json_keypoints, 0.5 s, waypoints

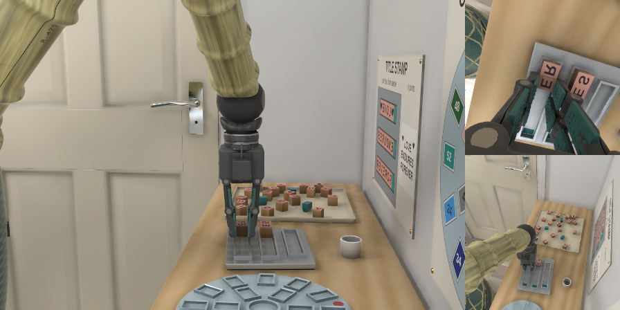R 591 -176 843, 0 -1 -100, 89 -46 0, 21. Camera 148 -1005 1150, 45 87 -18, 89 -46 -1
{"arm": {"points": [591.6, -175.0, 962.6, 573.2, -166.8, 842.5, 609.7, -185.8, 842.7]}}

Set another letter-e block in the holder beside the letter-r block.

{"arm": {"points": [591.9, -175.0, 960.2, 567.3, -163.1, 840.1, 616.4, -188.6, 840.3]}}
